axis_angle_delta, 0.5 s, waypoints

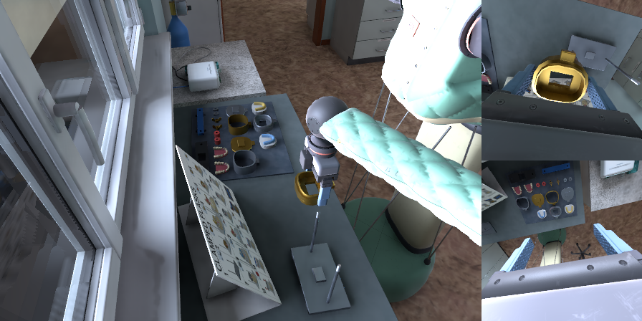R 633 -333 610, 0 0 -100, 0 -100 0, 110. L 541 308 253, 0 0 -100, 3 100 0, 93. Camera 792 830 882, -9 -72 -69, -99 17 -4

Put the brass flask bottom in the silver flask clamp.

right position: 0.0 0.1 0.0; rotation: -0.73 -0.68 -0.07 0.1
left position: -0.3 10.9 0.1; rotation: 0.60 0.17 0.79 0.7; gripper: 8.3
